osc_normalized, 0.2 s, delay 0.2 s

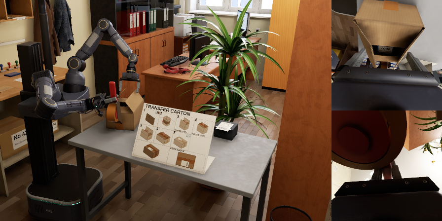R 512 -173 258, 94 3 33, -9 98 17, 22. L 471 152 194, 5 -53 -85, 100 9 0, 110. Base. Camera 1272 -1899 932, -23 90 -37, 97 26 2

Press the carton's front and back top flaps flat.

[-0.002, 0.021, -0.008, 0.000, 0.000, 0.000, 1.00, 0.003, 0.001, -0.065, 0.000, 0.000, 0.000, -0.50, 0.000, 0.000, 0.000]
